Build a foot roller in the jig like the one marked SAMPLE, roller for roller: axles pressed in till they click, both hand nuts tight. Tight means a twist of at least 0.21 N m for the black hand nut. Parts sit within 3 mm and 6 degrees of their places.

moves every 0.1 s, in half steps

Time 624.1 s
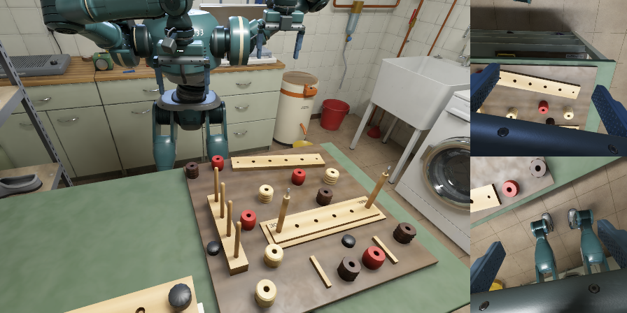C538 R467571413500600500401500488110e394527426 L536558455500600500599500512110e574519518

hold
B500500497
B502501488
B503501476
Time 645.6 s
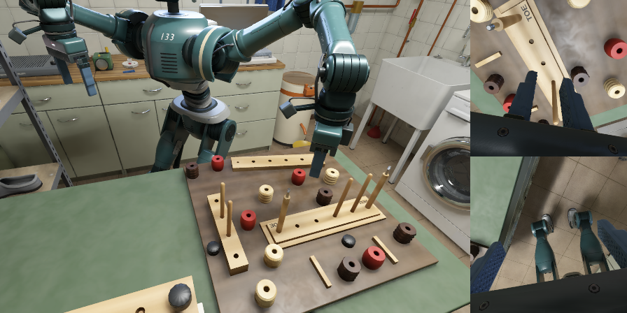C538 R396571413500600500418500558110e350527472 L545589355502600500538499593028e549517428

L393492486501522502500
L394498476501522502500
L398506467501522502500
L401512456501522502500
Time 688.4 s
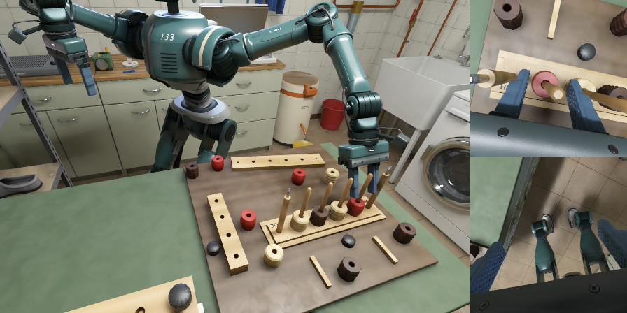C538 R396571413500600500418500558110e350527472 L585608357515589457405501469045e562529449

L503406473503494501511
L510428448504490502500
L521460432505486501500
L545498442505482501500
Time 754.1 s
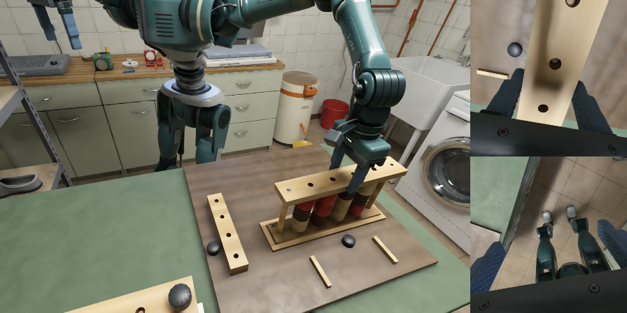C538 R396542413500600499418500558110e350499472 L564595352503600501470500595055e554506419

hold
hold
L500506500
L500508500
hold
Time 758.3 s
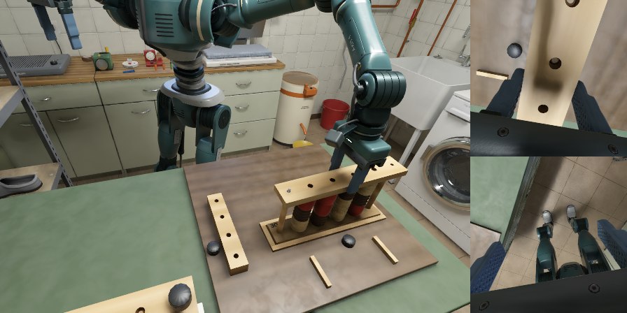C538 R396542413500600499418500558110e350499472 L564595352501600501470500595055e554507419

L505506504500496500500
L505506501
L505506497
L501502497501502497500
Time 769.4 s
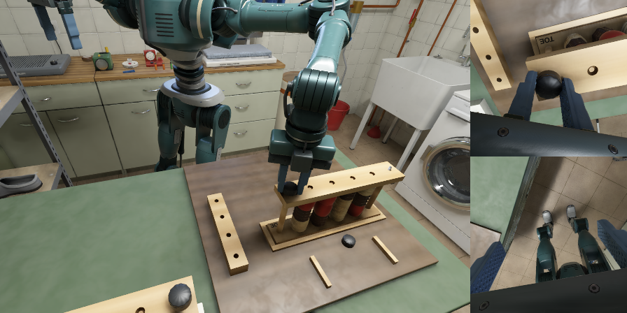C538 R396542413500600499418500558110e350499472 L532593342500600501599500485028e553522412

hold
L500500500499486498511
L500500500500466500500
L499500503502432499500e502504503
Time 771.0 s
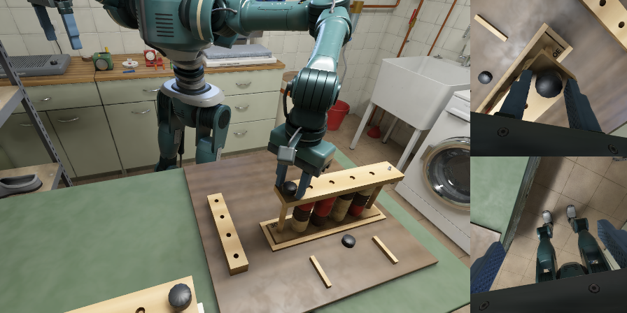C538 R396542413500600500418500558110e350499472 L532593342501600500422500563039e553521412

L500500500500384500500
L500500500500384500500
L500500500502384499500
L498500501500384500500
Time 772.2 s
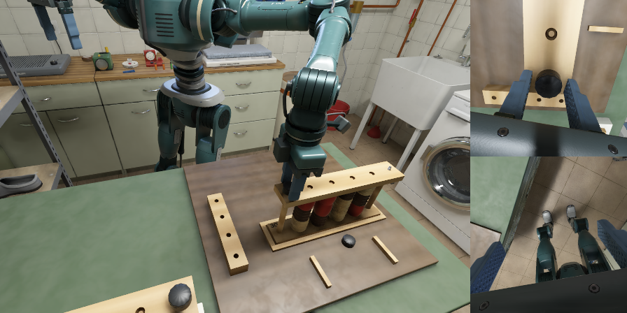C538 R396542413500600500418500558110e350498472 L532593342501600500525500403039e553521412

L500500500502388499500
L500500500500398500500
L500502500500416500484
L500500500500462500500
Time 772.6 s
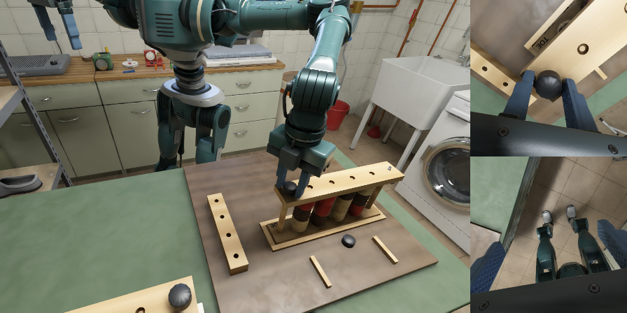C538 R396542413500600500418500558110e350499472 L532593342501600501579500439030e553520411

L500500500500514500500
L500500500500566500500
L500500500500598500500
L500500500500614500500
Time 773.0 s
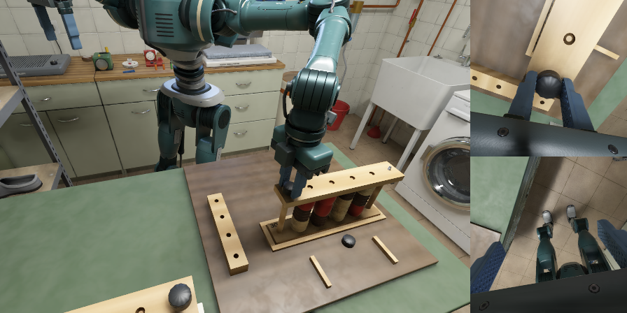C538 R396542413500600500418500558110e350499472 L532593342501600501540500408028e553520411

L500500500500616500500
L500500500500614500500
L500500500500614500500
L500500500500614500500
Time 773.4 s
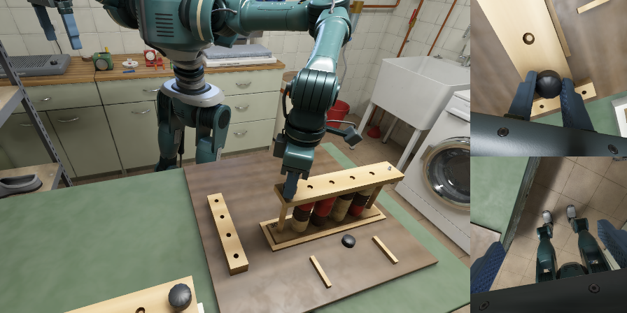C538 R396542413500600500418500558110e350499472 L532593342501600500460501408028e553521411

L500500500500616500500
L500500500500616500500
L500500500500616500500
L500500500500616500500
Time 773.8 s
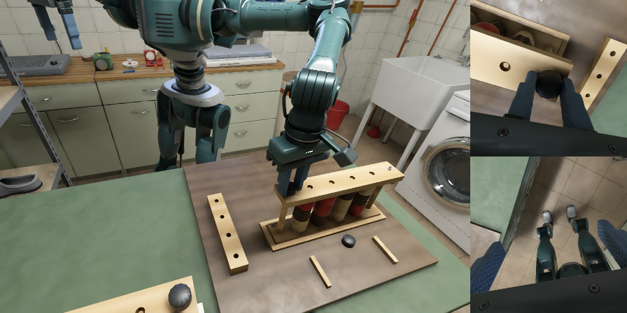C538 R396542413500600500418500558110e350499472 L532593342501600500405501468028e553521411

L500500500500614500500
L500500500500614500500
L500500500500616500500
L500500500500616500500
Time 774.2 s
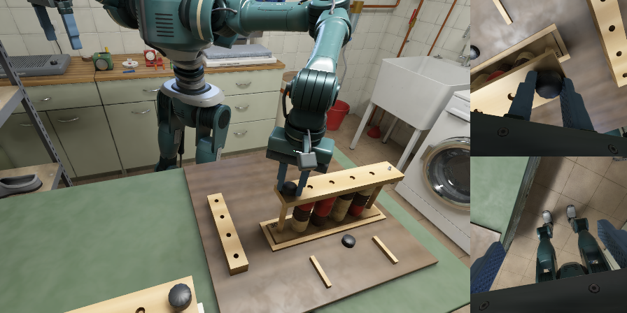C538 R396542413500600500418500558110e350499472 L532593342501600500412501548028e553521412

L500500500500614500500
L500500500500614500500
L500500500500614500500
L500500500500616500500
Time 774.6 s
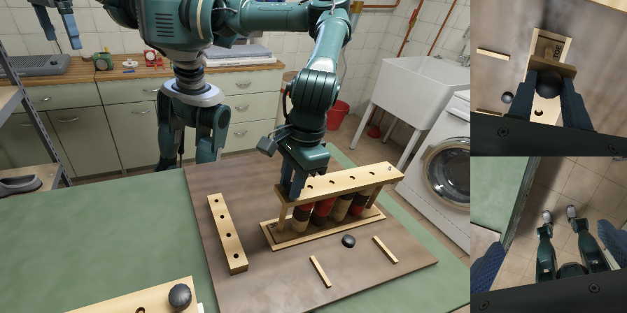C538 R396542413500600500418500558110e350499472 L532593342501600500475500597028e553521412

L500500500500616500500
L500500500500616500500
L500500500500614500500
L500500500500616500500
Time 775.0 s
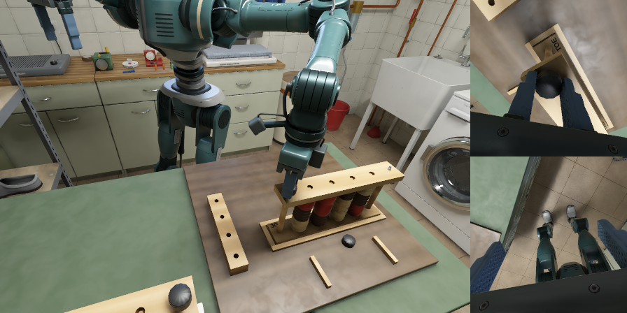C538 R396542413500600500418500558110e350499472 L532593342501600500554499584028e553522412

L500500500500616500500
L500500500500614500500
L500500500500614500500
L500500500500602500500
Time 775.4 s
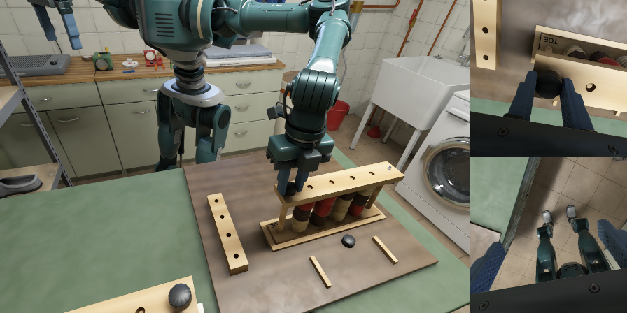C538 R396542413500600500418500558110e350499472 L532593342501600500598499518028e553522412

L500498500500586500500
L500498500500552500500
hold
hold
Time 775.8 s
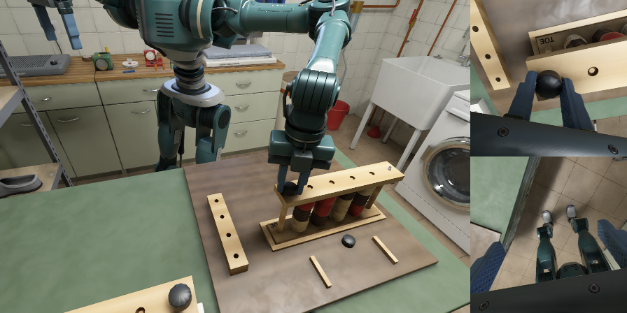C538 R396542413500600500418500558110e350499472 L532593342501600501599499487028e553522412

hold
L500498500500486500511
L500498500500466500500
L500500500500432500500
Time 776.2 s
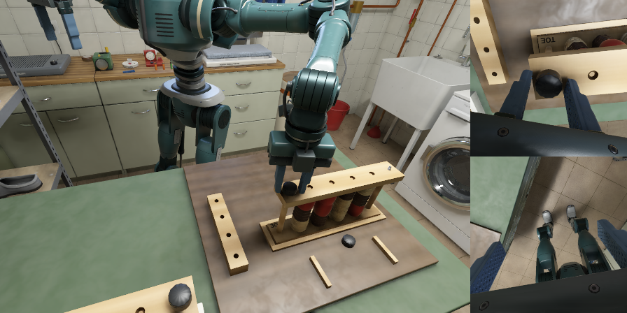C538 R396542413500600499418500558110e350499472 L531593342501600501600499503039e553522412

L500502500500402500500
L500500500500386500500
L500498500500386500500e502502503
L500500500500384500500
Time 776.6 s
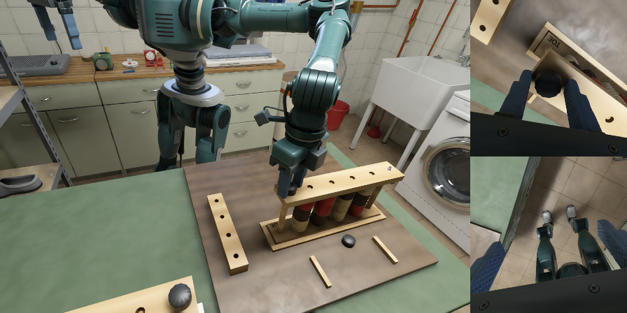C538 R396542413500600500418500558110e350499472 L532593342501600500568499574039e553522412

L500502500500384500500
L500500500500384500500
L500500500500386500500
L500500500500384500500
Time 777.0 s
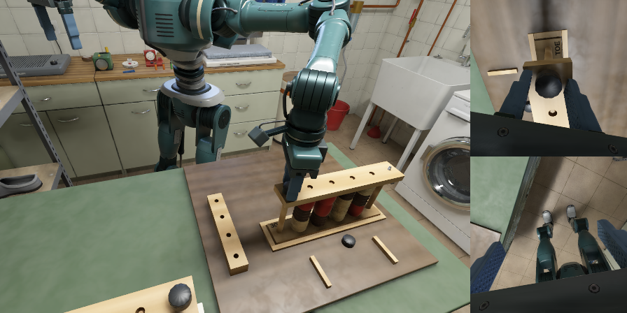C538 R396542413500600499418500558110e350499472 L532593342501600500492500600039e553522412

L500500500500384500500
L500500500500384500500
L500500500500386500500
L500500500500386500500
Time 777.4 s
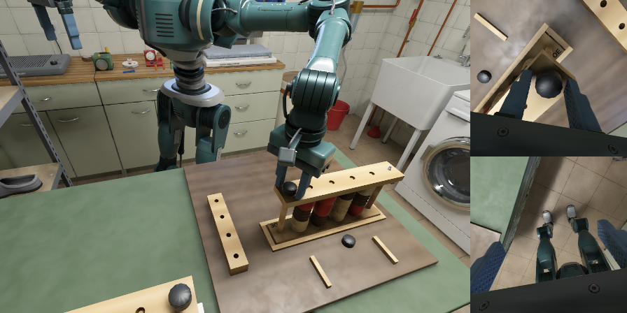C538 R396542413500600499418500558110e350499472 L532593342501600500421500561039e553521412

L500500500500386500500
L500500500500384500500
L500500500500386500500
L500500500500384500500e502508499
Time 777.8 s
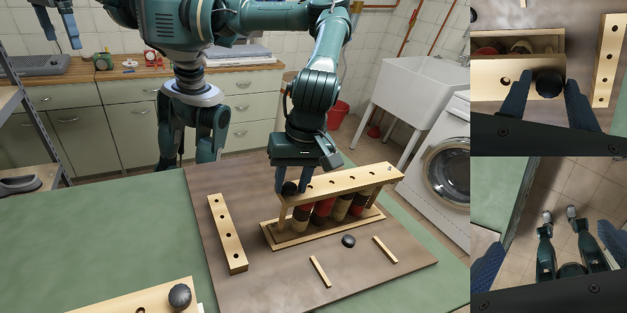C538 R396542413500600500418500558110e350499472 L532593342501600500401501484039e553521412

L500500500500384500500
L497500499500386500500
L500500500502386499500
L500500500500386500500
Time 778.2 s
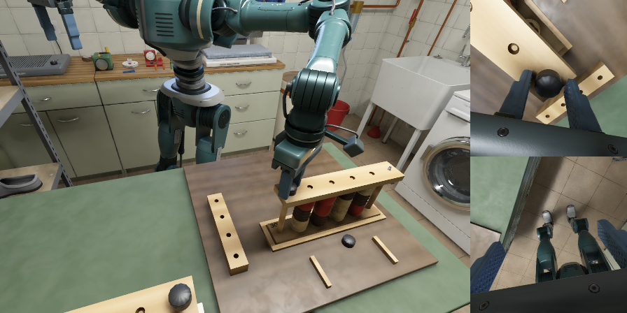C538 R396542413500600500418500558110e350498472 L531593342501600501445501416039e553522411

L501500502500384500500
L501500502500386500500
L500500500500384500500
L499500498502384499500
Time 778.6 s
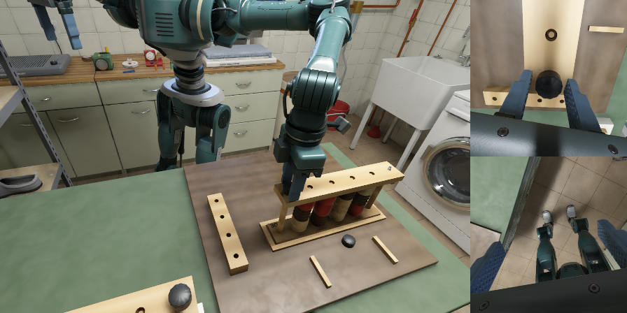C538 R396542413500600500418500558110e350498472 L532593342501600500525500403039e553520412

L499500498500386500500
L498500501500398500500
L501500502500418500484
L500500500500464500500
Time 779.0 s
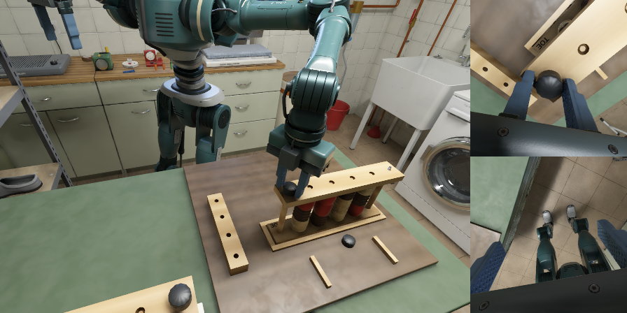C538 R396542413500600499418500558110e350498472 L532593342501600501579500438030e553520411

L500502500500514500500
L500502500500566500500
L500502500500598500500
L500502500500612500500
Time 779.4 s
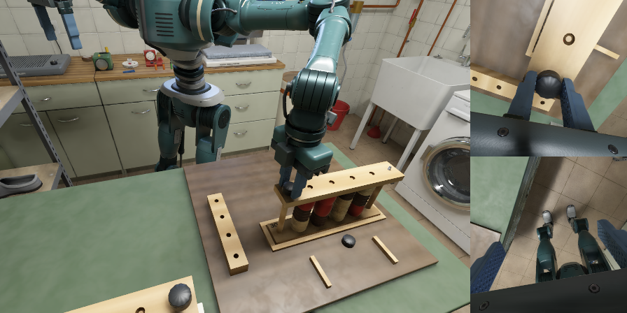C538 R396542413500600499418500558110e350498472 L532593342501600501540500408029e553520411

L500502500500614500500
L500502500500616500500
L500502500500616500500
L500500500500616500500
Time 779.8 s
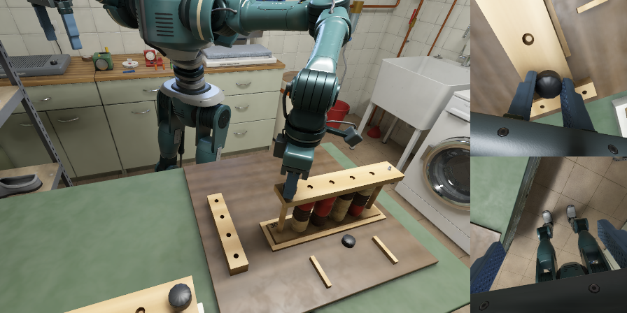C538 R396542413500600500418500558110e350498472 L532593342501600500459501409029e553521411

L500500500500614500500
L500500500500616500500
L500500500500616500500
L500500500500614500500
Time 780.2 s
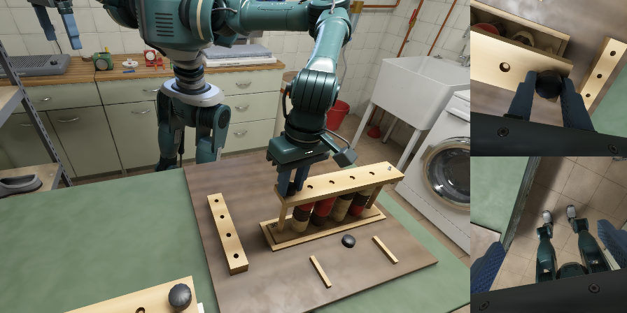C538 R396542413500600500418500558110e350498472 L532593342501600500405501468029e553521411

L500500500500614500500
L500500500500616500500
L500500500500614500500
L500500500500614500500
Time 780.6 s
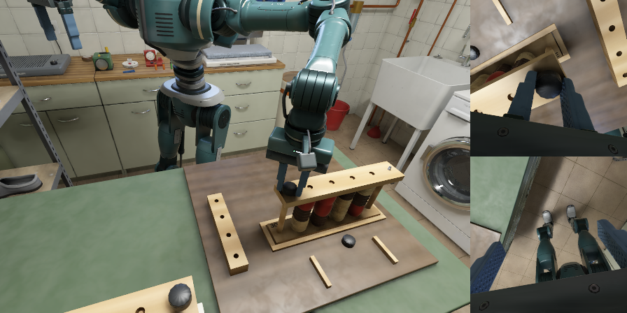C538 R396542413500600500418500558110e350498472 L531593342501600500412501548029e553521412

L500500500500616500500
L501500502500614500500
L500500500500614500500
L500500500500614500500
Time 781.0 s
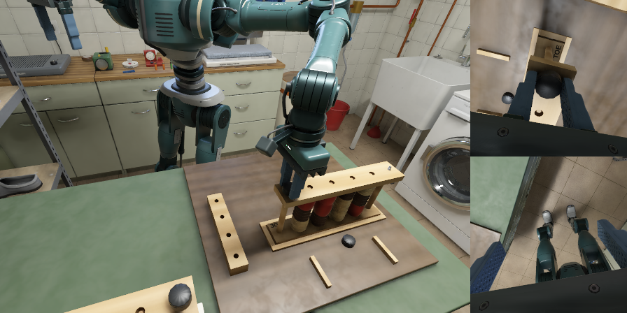C538 R396542413500600500418500558110e350498472 L531593342501600500476500597029e553521412

L500500500500614500500
L500500500500616500500
L500500500500614500500
L500500500500614500500
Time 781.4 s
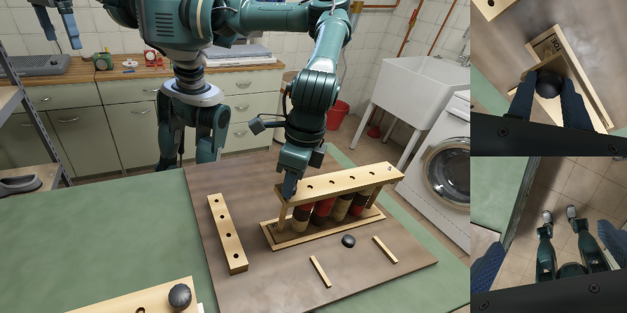C538 R396542413500600500418500558110e350498472 L531593342501600500554499584029e553522412

L500500500500616500500
L500500500500616500500
L500500500500612500500
L500500500500602500500
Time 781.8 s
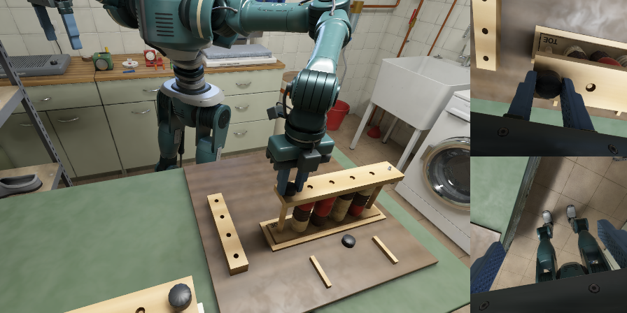C538 R396542413500600500418500558110e350498472 L532593342501600501598499518029e553522412

L500500500500586500500
L500500500500552500500
hold
hold
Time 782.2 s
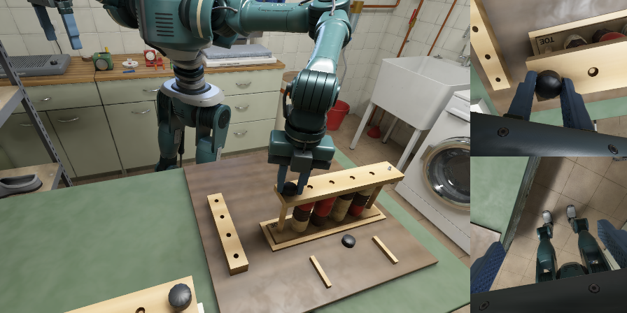C538 R396542413500600500418500558110e350498472 L532593342501600501599499487029e553522412

L500500500500500500500
hold
L500500500500498500510
L500500500500486500500
L500500500500466500500
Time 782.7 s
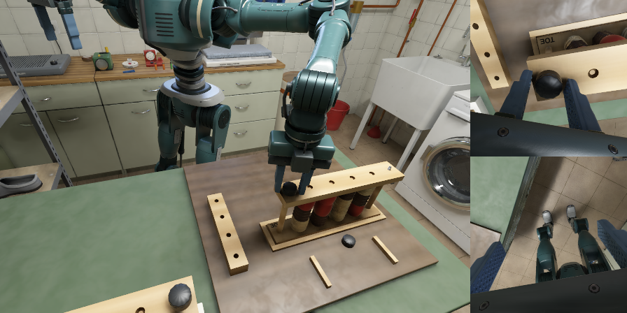C538 R396542413500600500418500558110e350498472 L531593342501600501600499494039e553522412

L500500500500434500500e502504503
L500500500500404500500
L500500500500388500500
L500500500500384500500
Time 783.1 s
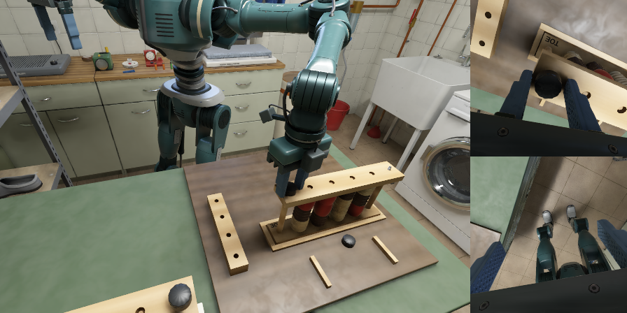C538 R396542413500600500418500558110e350499472 L532593342501600500581499558039e554522412

L499500498500384500500
L500500500500384500500
L500500500500386500500
L500500500500384500500
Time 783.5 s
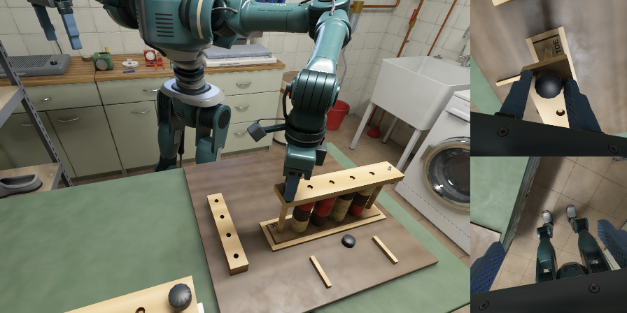C538 R396542413500600499418500558110e350499472 L531593342501600500513500599039e553522412

L500500500500384500500
L500500500500384500500
L500498500500386500500
L500500500500386500500
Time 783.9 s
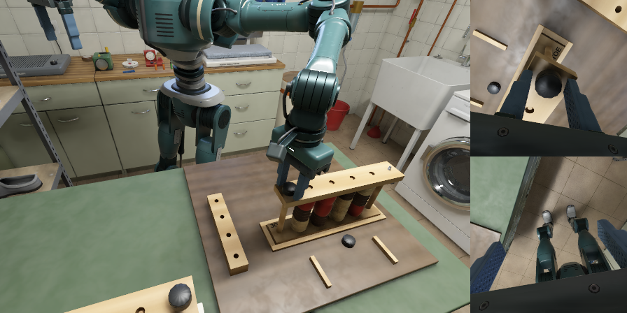C538 R396542413500600500418500558110e350499472 L532593342501600500436500577039e553521412

L500500500500386500500
L500500500500384500500
L500500500500384500500e501504502
L500500500500386500500
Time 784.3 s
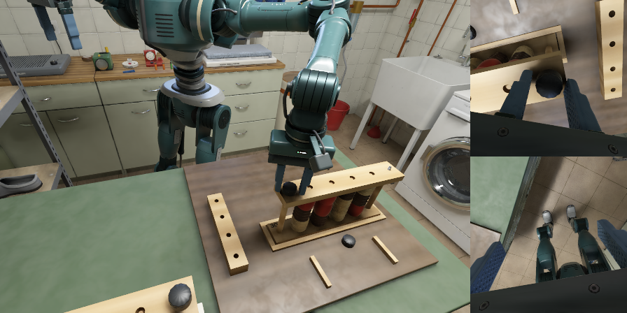C538 R396543413500600500418500558110e350499472 L532593342501600500400501504039e553521412

L500500500500384500500
L500500500500386500500
L498500501500386500500
L500500500502384499500
